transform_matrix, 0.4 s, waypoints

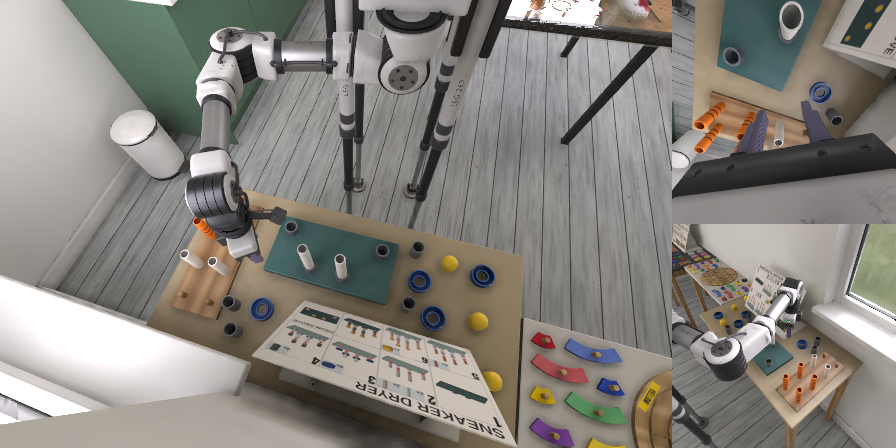R 649 -265 186, 0 0 -100, 87 50 0, 47. Base. Camera 853 -4 815, -41 -13 -90, -19 98 -6
matrix: -0.500 0.866 0.000 0.649 0.866 0.500 0.001 -0.265 0.000 0.000 -1.000 0.186; gripper: 0.047
base: 0.000 0.000 0.000

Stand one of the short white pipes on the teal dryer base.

matrix: -0.500 0.866 0.003 0.677 0.866 0.500 -0.005 -0.397 -0.006 0.000 -1.000 0.122
